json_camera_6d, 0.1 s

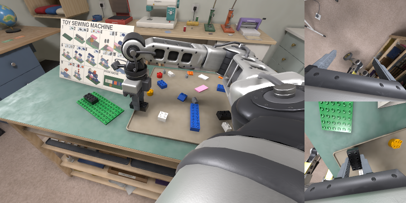R -50 8 500, 0 74 67, 32 -63 70, 30. L -511 378 4, 0 74 67, -5 -67 74, 110. Base. Head -47 42. Camera 407, 0 -74 -67
{"right": {"position": [-0.050, 0.008, 0.500], "rotation": [-0.946, -0.216, 0.241, 0.323, -0.632, 0.704], "gripper": 0.030}, "left": {"position": [-0.511, 0.378, 0.004], "rotation": [-0.998, 0.035, -0.042, -0.055, -0.669, 0.741], "gripper": 0.110}, "base": [0.000, 0.000, 0.000], "head": [-0.820, 0.734]}

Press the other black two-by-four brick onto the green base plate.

{"right": {"position": [-0.100, -0.010, 0.500], "rotation": [-0.916, -0.268, 0.298, 0.401, -0.612, 0.682], "gripper": 0.020}, "left": {"position": [-0.512, 0.378, 0.004], "rotation": [-0.998, 0.036, -0.042, -0.055, -0.669, 0.741], "gripper": 0.110}, "base": [0.000, 0.000, 0.000], "head": [-0.819, 0.734]}
